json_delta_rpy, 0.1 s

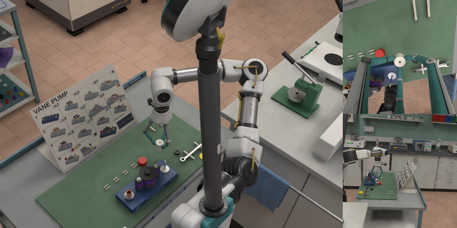R 447 -197 96, 0 0 -100, -68 -73 0, 28, tips 0 -20 199, 17 10 200, -18 11 199. Camera -281 596 1375, 45 -53 -72, -73 -68 5

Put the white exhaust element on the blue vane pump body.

{"arm": {"position": {"x": -13.6, "y": 9.1, "z": 12.9}, "rotation": {"roll": -0.2, "pitch": -0.1, "yaw": -1.7}, "grip": 0.07}}
